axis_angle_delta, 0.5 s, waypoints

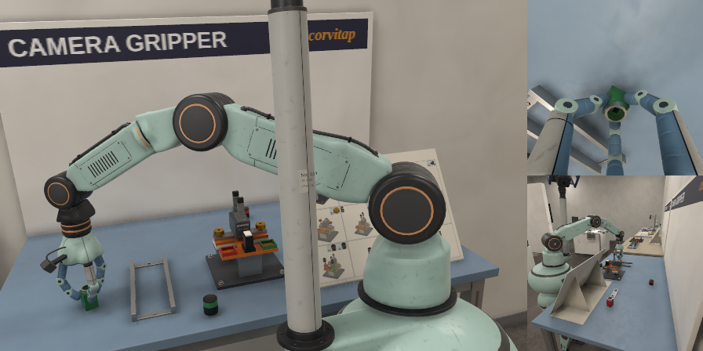R 336 570 37, 0 0 -100, 92 39 0, 27, tips 0 -19 145, 20 12 146, -20 11 146. Base. Camera -625 420 574, 92 -26 -30, -29 -96 -4

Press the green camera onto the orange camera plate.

position: 0.0 0.0 0.8; gripper: 1.2; thumb: 0.0 1.1 -0.5; index: -1.5 -0.9 -0.7; middle: 1.6 -0.9 -0.9
base: 0.0 0.0 0.0
